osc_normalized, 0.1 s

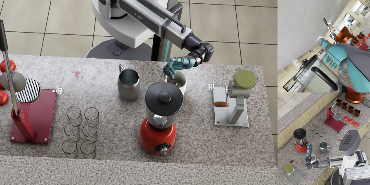R 223 593 1175, 80 58 14, 55 -81 19, 0, tips 65 95 80, 23 66 104, 4 68 110, -12 64 105, -30 58 92. Camera 903 1033 2501, -34 -33 -88, -73 68 3

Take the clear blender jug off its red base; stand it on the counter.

[0.006, -0.007, -0.026, 0.030, 0.043, -0.043, 1.00, 0.000, 0.000, 0.000, 0.000, 0.000, 0.000, 0.000, 0.000, 0.000, 0.000, 0.000, 0.000, 0.000, 0.000, 0.000]
